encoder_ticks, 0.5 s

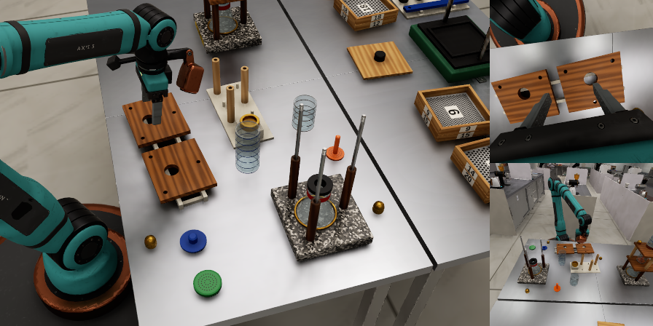R joints -13 -24 134 3 77 25, 356 79 111, -14 3 -99, 23 97 0, 79. Base. Camera -37 -847 1008, 39 54 -75, 81 -59 0
1905,1779,3575,2087,2921,2334,79,0,0,2048

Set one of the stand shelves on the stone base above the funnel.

1902,1795,3612,2092,2866,2330,79,0,0,2048
